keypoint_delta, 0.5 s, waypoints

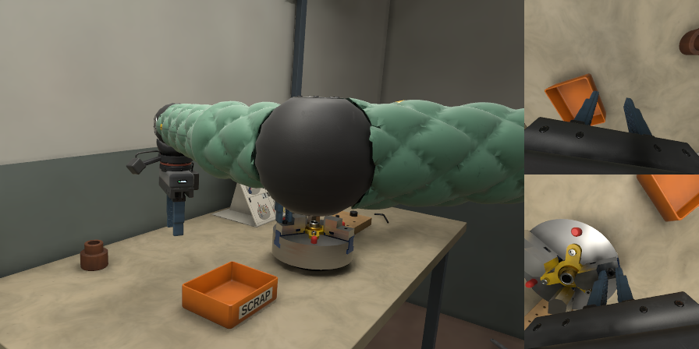R 70 327 1039, 0 100 -1, -91 0 -41, 15. L -167 300 861, -1 100 0, -41 0 91, 46. Base. Camera 451, 1 21 98, 100 -5 0

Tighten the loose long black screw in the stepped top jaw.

R495500497474501521528501480 L500500500 B500500500
